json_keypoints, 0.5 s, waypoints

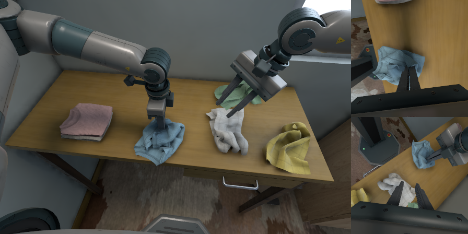R 495 -105 997, 0 34 -94, 70 67 24, 40. L 481 103 884, 0 0 -100, 100 2 0, 4. Base. Head 7 53. Camera 130 9 1410, 60 7 -80, 12 -99 0
{"right": {"points": [495.8, -146.2, 1109.6, 474.2, -125.6, 989.5, 516.3, -85.0, 1004.0]}, "left": {"points": [480.9, 103.1, 1004.5, 492.6, 103.2, 884.4, 468.5, 102.7, 884.5]}, "base": [0.0, 0.0, 0.000], "head": [0.122, 0.920]}

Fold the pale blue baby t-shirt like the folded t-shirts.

{"right": {"points": [495.6, -146.1, 1109.6, 474.0, -125.6, 989.5, 516.1, -85.0, 1004.0]}, "left": {"points": [484.4, 103.8, 1001.8, 494.2, 104.6, 881.8, 474.2, 103.7, 881.8]}, "base": [0.1, 0.1, 0.000], "head": [0.120, 0.919]}
